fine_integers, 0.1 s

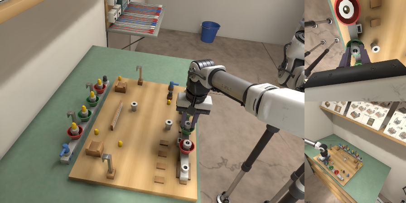R 539 52 95, 0 0 -100, 100 5 0, 25. Base. Camera 638 628 652, 5 -77 -64, -99 -14 9
53944,5198,9470,-21673,-22723,42,2527,0,0,0

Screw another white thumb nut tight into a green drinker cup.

53938,5193,9474,-22782,-21608,43,1733,0,1,0
